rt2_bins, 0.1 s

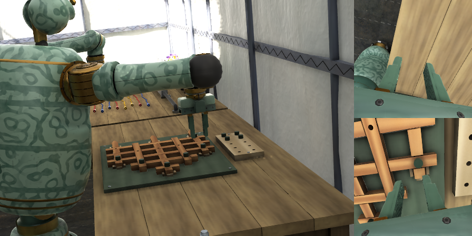R 461 -281 73, 0 0 -100, 86 -52 0, 31. L 523 303 158, 0 0 -100, 85 -53 0, 37. Base. Camera -741 -1434 515, 68 70 -23, 70 -71 -10

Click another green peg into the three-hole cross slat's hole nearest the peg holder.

0 147 129 128 128 128 128 182 128 128 128 128 128 128 170 128 128 128
